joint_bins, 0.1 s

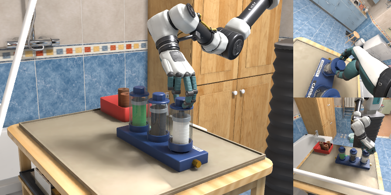R joints 41 19 73 47 -94 -54, 580 -291 993, 0 -1 -100, 57 82 -1, 44, tips 15 17 124, 24 76 125, 6 76 125, -10 40 66, -21 39 60. Torso joints 447. Base. Camera 1429 112 1244, -83 -50 -25, -52 85 0

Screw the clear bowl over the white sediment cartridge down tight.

143 126 102 127 118 97 99 128 129 128 128 126 128 128 126 128 128 128 128 128 128 128 128 128 128 128
